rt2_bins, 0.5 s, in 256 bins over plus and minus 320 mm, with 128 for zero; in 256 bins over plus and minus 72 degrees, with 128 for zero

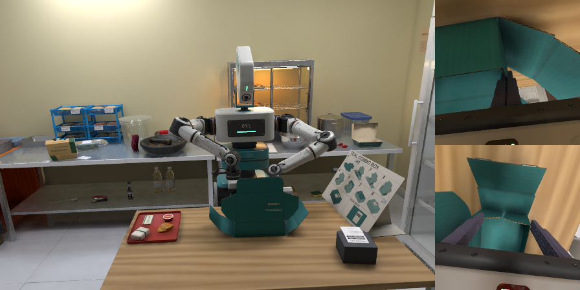R 497 -103 76, 9 0 -100, -100 3 -9, 112. L 558 111 45, 74 0 -67, 1 100 1, 1. Base. Camera 1769 -197 768, -96 2 -27, 3 100 -3

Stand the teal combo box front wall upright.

0 128 128 128 128 128 128 33 128 128 128 128 128 128 199 128 128 128
